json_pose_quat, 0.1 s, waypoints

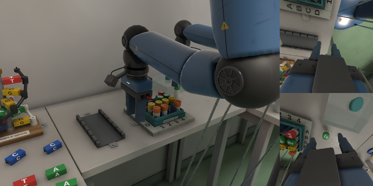R 451 -131 91, 0 0 -100, 50 -86 0, 75. L 268 211 113, 0 0 -100, -100 0 0, 38. Base. Camera -217 525 452, 75 -51 -42, -55 -84 3
{"right": {"position": [0.451, -0.131, 0.091], "rotation": [0.002, 0.965, 0.261, -0.001], "gripper": 0.075}, "left": {"position": [0.268, 0.211, 0.113], "rotation": [0.001, -0.707, 0.707, -0.001], "gripper": 0.038}, "base": [0.000, 0.000, 0.000]}

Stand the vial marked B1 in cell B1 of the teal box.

{"right": {"position": [0.451, -0.130, 0.083], "rotation": [0.003, 0.965, 0.261, -0.001], "gripper": 0.035}, "left": {"position": [0.268, 0.210, 0.114], "rotation": [-0.002, -0.707, 0.707, -0.005]}}
